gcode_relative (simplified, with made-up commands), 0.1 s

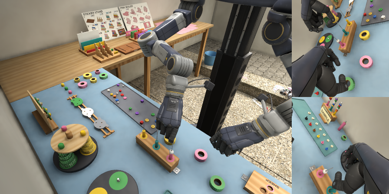R 581 135 974, 3 2 -100, 85 52 3, 14, tips 18 26 106, 17 68 108, 6 43 74, -10 40 66, -22 39 59. L 472 280 942, 1 -2 -100, -66 75 -2, 13, tips 17 -27 107, 18 -66 108, 6 -44 74, -10 -40 66, -22 -39 60. Base. Camera 907 356 1444, -53 -58 -62, -74 67 0

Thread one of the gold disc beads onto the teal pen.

T1 G91 G1 X-7.3 Y-19.7 Z0.3 A0.0 B-0.1 C0.4 S14.8
